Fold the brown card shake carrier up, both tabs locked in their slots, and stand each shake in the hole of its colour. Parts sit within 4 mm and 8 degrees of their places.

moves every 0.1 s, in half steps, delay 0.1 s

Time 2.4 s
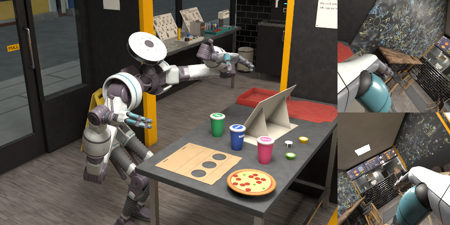C522 R470689686596528504514466407119t521486652i530630654m506630655e393789749 L596660807531533411406499466119t521514652i530370654m506370654e598698934

hold
Re483496502
Re455488506
Re437482510
R500500500e431478510
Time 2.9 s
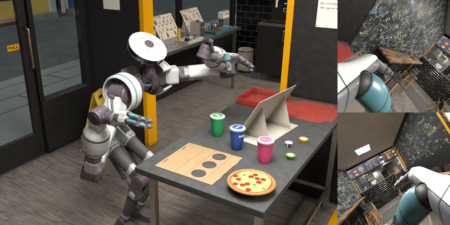C522 R471689686596529504514466407119t521486652i530630654m506630655e389787749 L596660807531533411406499466119t521514652i530370654m506370654e598698934

Re434476510
Re436474511
R502500501e439472511
Re439470511
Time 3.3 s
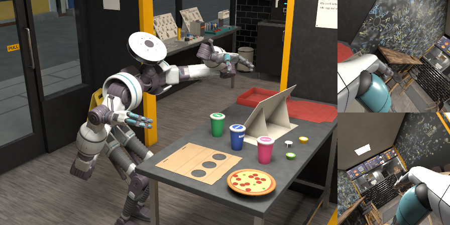C522 R470689686596529504514466407119t521486652i530630654m506630655e376782751 L596660807531533411406499466119t521514652i530370654m506370654e598698935

Re441468510
Re443466512
Re444464510
Re447464510
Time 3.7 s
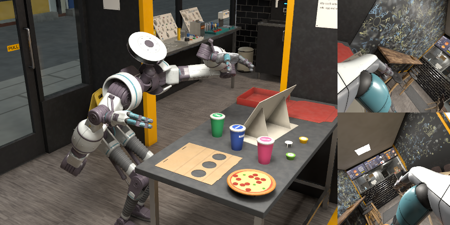C522 R470689686596529504514466407119t521486652i530630654m506630655e364776753 L596660807531533411406499466119t521514652i530370654m506370654e598698935

R502500501e450462509
Re451460511
R502500501500498500500e451460511
Re454458510
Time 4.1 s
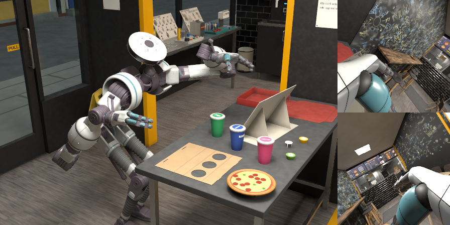C522 R470689686596529504514466407119t521486652i530630654m506630655e353768755 L596660807531533411406499466119t521514652i530370654m506370654e598698935

R501502498e460462509
Re475476506
hold
hold
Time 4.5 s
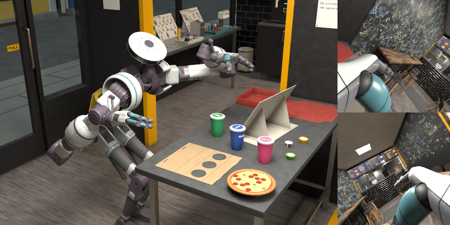C522 R470689686596529504514466407119t521486652i530630654m506630655e346761757 L596660807531533411406499466119t521514652i530370654m506370654e598698935

hold
R499494502 L500494500e501512488
R499484502e510498497 L497484500e503530470
R499472502e516494495 L497472500e502534458
R498464499e516484495 L498464499e499524456
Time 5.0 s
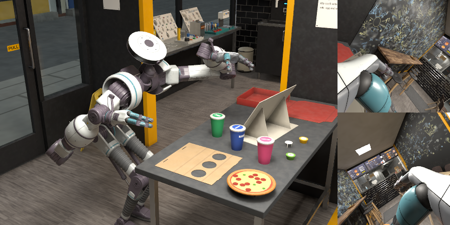C522 R470687686596528504514466407119t521486652i530630654m506630655e346760757 L596658807531533411406499466119t521514652i530370654m506370654e598700932

R498454499498500499500e515472494 L500454500e496514456
R499444502e513466490 L499446502e494506452
R499444502e513464490 L498446499e493498457
R500448500e512462491 L500450497e492490464
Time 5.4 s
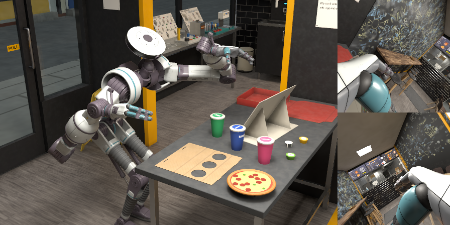C522 R470678686596528504514465407119t521486652i530630654m506630655e349755755 L596649807531533411406499467119t521514652i530370654m506370654e597703923

R501456498e509464495 L501454498e491488473
R500456500e509464495 L500454500e491486475
R499452502e509464495 L498454499498500499500e490484474
R499450502e509464495 L498452499e490482474
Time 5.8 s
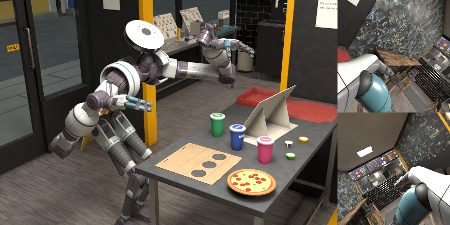C522 R470668686596528504514465407119t521486652i530630654m506630655e351748754 L596639807531533411406499467119t521514652i530370654m506370654e596701916

R500456500e508464496 L500456500e489480479
R500456500e507464498 L500454500e489478479
R498454499e507464498 L500454500e487478477
R498450499e510462497 L499452502e487476475
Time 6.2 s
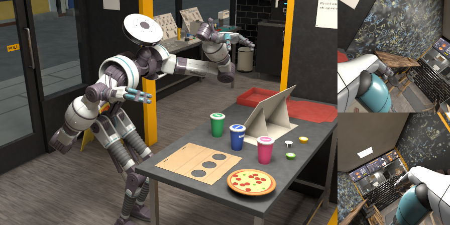C522 R470659686596528504514465407119t521486652i530630654m506630655e353740753 L595629807531533411406499467119t521514652i530370654m506370654e594697912

R498450499e510462497 L500452500e485476476
R500450500e510460497 L498448499e485474473
R500454500500502500500e508462499 L498452499e483476477
R500454500e508462499 L498454499e481478475
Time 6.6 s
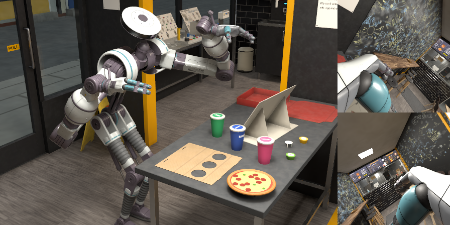C522 R470648686596528504514465407119t521486652i530630654m506630655e355732752 L595619807531533411406499467119t521514652i530370654m506370654e591691907

R499454502e510464500 L500456500e478482476
R500456500e512462501 L500458500e475484473
R500462500e512466504 L501464498e470490474
R501472498e511470509 L502474497e467496477
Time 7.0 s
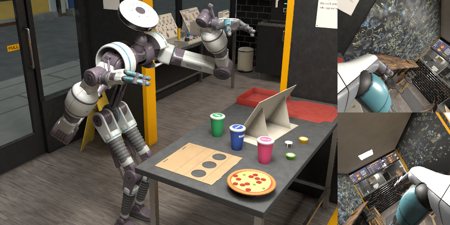C522 R470639686596527504513465407119t521486652i530630654m506630655e357724752 L595609808531532411406499467119t521514652i530370654m506370654e586687902

R501482498502500501500e511480509 L504486498e465508473
R502496497e509492505 L504498498e470522467
Re506500499 L504506498502498501500e482522471
R501502498
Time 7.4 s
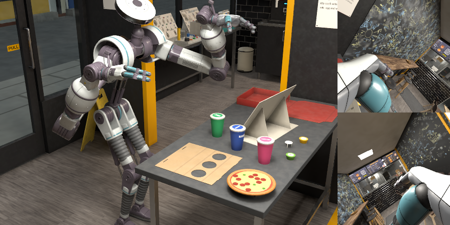C522 R470635686596528504514466407119t521486652i530630654m506630655e360720753 L596606807531533411406499467119t521514652i530370654m506370654e580689896

L498494499
hold
hold
hold
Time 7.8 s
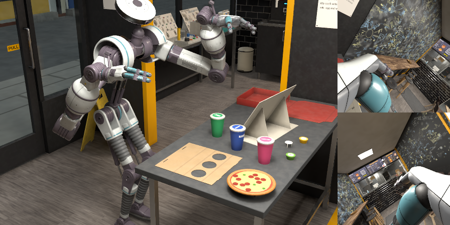C522 R471636686596528504514466407119t521486652i530630654m506630655e360721753 L596607807532533411406499466119t521514652i530370654m506370654e579690894

R500498500 B500499500
B500496500
B499493500
B499491499
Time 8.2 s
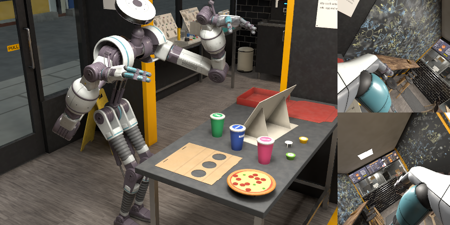C522 R470636686596528504514466407119t521486652i530630654m506630655e360721753 L596607807532533411406499466119t521514652i530370654m506370654e579690894

B499489499
B499486499
B499484500
B498481499
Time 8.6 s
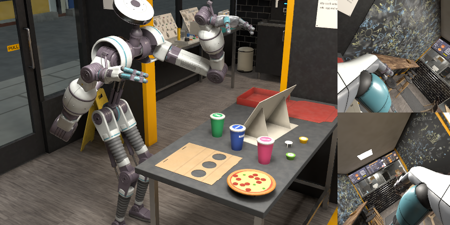C522 R467636682596528504514466407119t521486652i530630654m506630655e357721749 L593606803532533411406499466119t521514652i530370654m506370654e576690890

B498479499
B498477499
B498475499
B498473499
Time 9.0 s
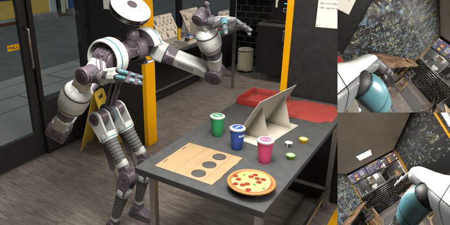C522 R462636675596528504513466407119t521486652i530630654m506630655e351721743 L588606796531533411406499466119t521514652i530370654m506370654e571690883

B498471499
B497469498
B497468498
B497466498
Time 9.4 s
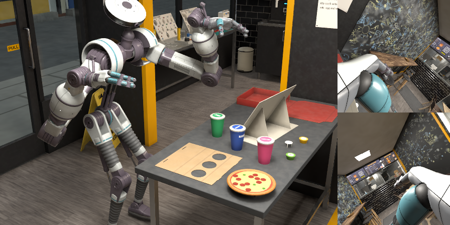C522 R454636666596528503513466407119t521486652i530630654m506630655e344721734 L581607786531533411406499467119t521514652i530370654m506370654e564690873

B497464499
B497463498
B497462498
B497461498
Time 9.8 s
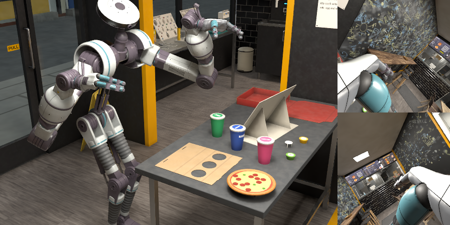C522 R445636654596528503513466407119t521486652i530630654m506630655e335721723 L572606773531533411406499467119t521514652i530370654m506370654e556690861

B496459498
B496459498
B496458498
B496458498
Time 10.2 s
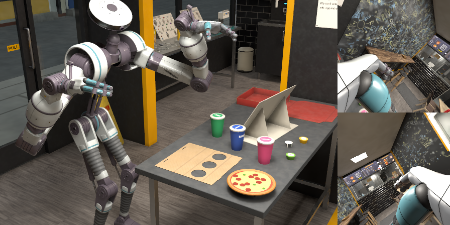C522 R433636641596528502512466407119t521486652i530630654m506630655e324721710 L561606759530533411405499468119t521514652i530370654m506370654e546690847

B496457498
B497457498
B497456498
B496457498
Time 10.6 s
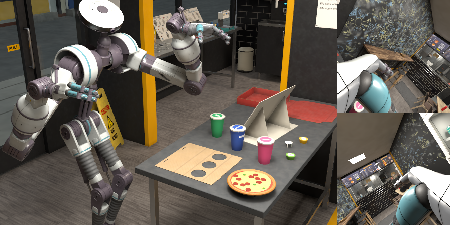C522 R422635627596528502512466407119t521486652i530630654m506630655e313721697 L550606745530533410405499468119t521514652i530370654m506370654e535690832

B496457498
B496457498
B496457498
B496458498
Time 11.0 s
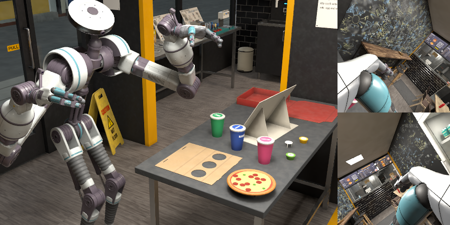C522 R410635613596528501511466407119t521486652i530630654m506630655e301721683 L539606730529533410405499469119t521514652i530370654m506370654e524690817

B497459498
B497460498
B497461498
L502500501 B497462498
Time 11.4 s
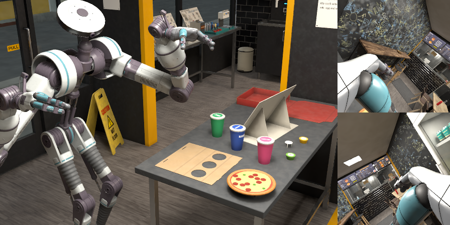C522 R398636599596528501511466407119t521486652i530630654m506630655e290721670 L528606715529533410405499469119t521514652i530370654m506370654e514690803

B497464498
B497465498
B497466498
B497468499
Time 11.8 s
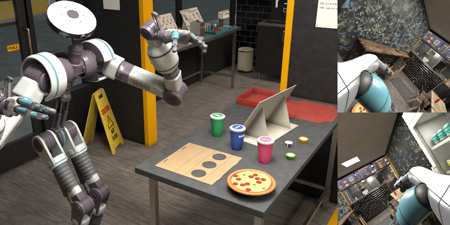C522 R388636587596528500510466407119t521486652i530630654m506630655e280721659 L518606703528533410405499470119t521514652i530370654m506370654e505690791

B497470499
B497472499
B498474499
B498476499
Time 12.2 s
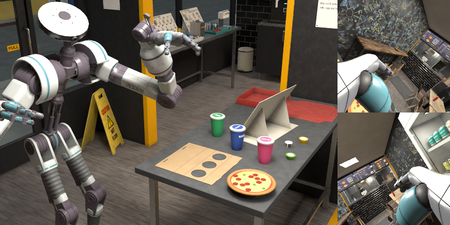C522 R379636577596528500510466406119t521486652i530630654m506630655e272721649 L510606692528533410405499470119t521514652i530370654m506370654e497690780

B498478499
B498480499
B499482499
B499484499
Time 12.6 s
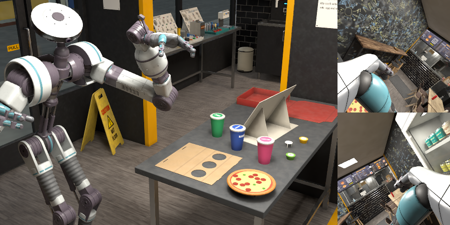C522 R373636570596528499509466406119t521486652i530630654m506630655e265721642 L504606685527533410404499471119t521514652i530370654m506370654e491690773

B499487499
B499490499
B499492500
B499494500
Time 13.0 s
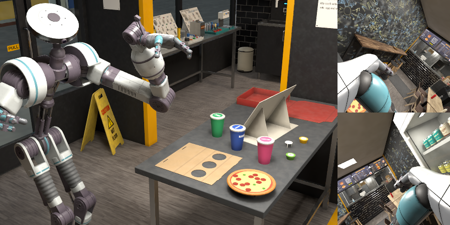C522 R369636565596528499509466406119t521486652i530630654m506630655e262721638 L500606680527533410404499471119t521514652i530370654m506370654e488690768

hold
hold
hold
hold
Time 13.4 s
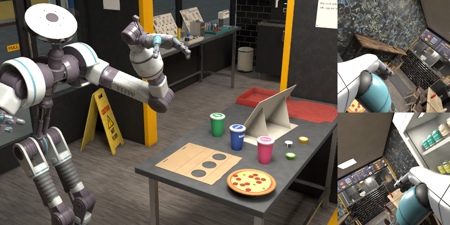C522 R367636564596528499509466406119t521486652i530630654m506630655e261721637 L499606679527533410404499471119t521514652i530370654m506370654e486690767

Lm500501500
Li497500500m500518500
Li495500500m501557481
Li493500499m502567457
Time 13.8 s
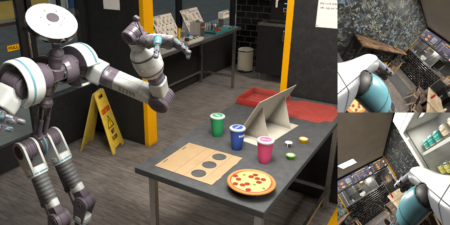C522 R368636565596528499509466406119t521486652i530630654m506630655e261721637 L499606679527533410404499471119t521514652i529370654m506374655e487690767

Li494500499m502553442
Lm502523457
hold
Lm500501493
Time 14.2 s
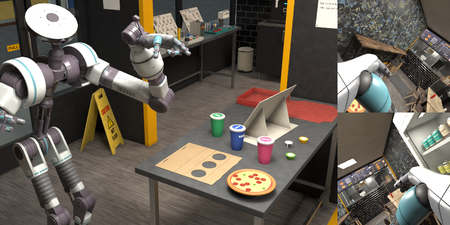C522 R368635565596528499509466406119t521486652i530630654m506630655e261721637 L499606679527533410404499471086t521514652i522371653m508444600e486690767

Lm500500498
hold
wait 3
Rt522511503i501509497m500504500
Rt559547496i503525488m500520496
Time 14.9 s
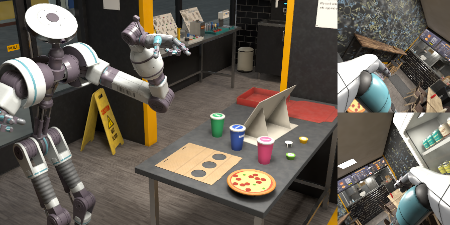C522 R368636565596528499509466406119t521486652i530630654m506630655e261721637 L499606679527533410404499471086t521514652i521371653m508445593e487690767

Rt574584475i505536478m500538488
Rt549608450i507540469m501548477
Rt498601443i505525477
Rt475565460i503511488m500520485
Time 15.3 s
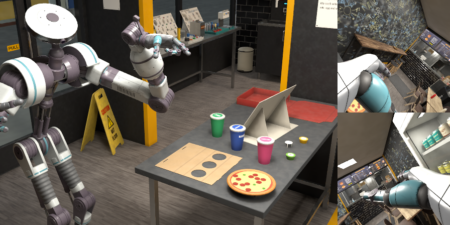C522 R368635565596528499509466406084t599562632i535665633m506667644e261721637 L499606679527533410404499471086t521514652i521371653m508445593e487690767

Rt480528482i501503495m500509491
Rt488509496
Rt494503499i500501499m500503497
Rt494502501
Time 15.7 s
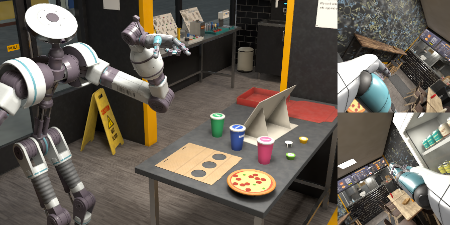C522 R368636564596528499509466406037t578625592i538677620m506688627e261721637 L499606679527533410404499471086t521514652i521371653m508445593e486690767

Rt497501499
hold
Rt500501499
hold
R502502501 L500502500t500498501i500509502
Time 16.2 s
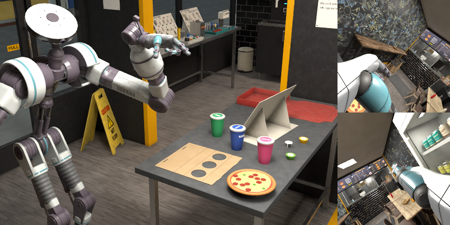C522 R368636565596528499509466406035t572628592i538677620m506690626e261721637 L499606679527533410404499471086t521514652i521371653m508445593e487690767

R508508509496498502500 L502508501501502498500t500494501i500513502
R517520521494494505500t501500500 L504518505505506496500t500491501i500515501
R531534539490488507500 L510530510508510493500t500489501i500512500
R544548554485484509500t501500500 L513544515510512493500t500489501i500511500
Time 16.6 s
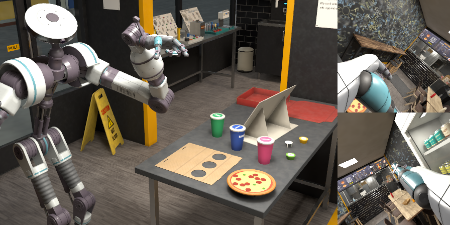C522 R369637566596529500511464407035t573628592i538677620m506690626e260721638 L499608679526534410404500473075t522510653i521383654m508445593e486691769

R554558567481480511500 L517558518513516490500i500510497
R559564574479476514500 L518566519517520488500t500496499i501511492e494546584
R559566574479476514500 L520572520517522488500t500494499i502510486e494546594
R561566575479476514500t498501500 L520572520517524488500t500491500i503509484
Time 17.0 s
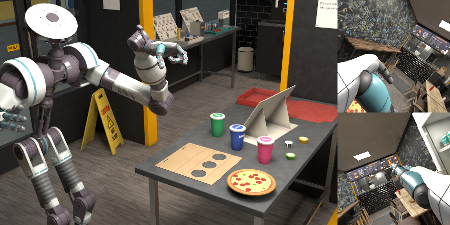C522 R379649579592537508526454415036t574627592i538677620m506690626e259725643 L502619682519541411402510483056t522498654i522398651m508445593e486699781

R561568575479476514500 L520576520518524486500t500491499i502509489
R561566575479476514500 L520572520517524485500t500491494i501505495
R561568575479476514500t501500500 L520574520518522486500t501489486i500504498
R560568576479476514500t499500500 L518576519517522488500t502489481i500504500e482522589
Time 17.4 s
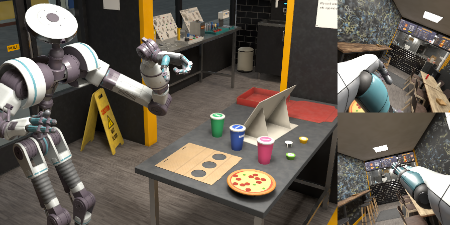C522 R391662595586548516544445429035t573628592i538677620m506690626e258727646 L506634686510551415402520501040t522488652i525410636m508445593e483707799

R561566575479476514500t501499500 L520574520517524488500t502490485e482516589
R563566576479476514500t499500500 L520576520517524488500t501491492i500502500e481514584
R563566576479478514500t498501500 L520574520518522486500t500498501i501504499m500500499e481510577
R561568575479478514500 L518574519518522486500t499504502i500500499e482504572
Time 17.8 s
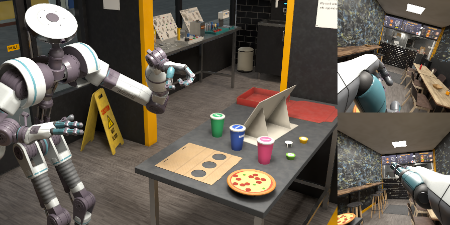C522 R404676611578559521560441446037t576626592i538677620m506690626e257725645 L509650690502561421406528519024t524474634i525413636m508445593e480711816

R561566575479476514500t498501500 L518572519517522488500t500502499e482498569
R560566576479476514500 L518574519517524488500t500498498
R561566578479478514500t499500500e533486460 L518574519517524488500m500500501
R563568576479478514500e545494461 L518574519518522486500t500496499
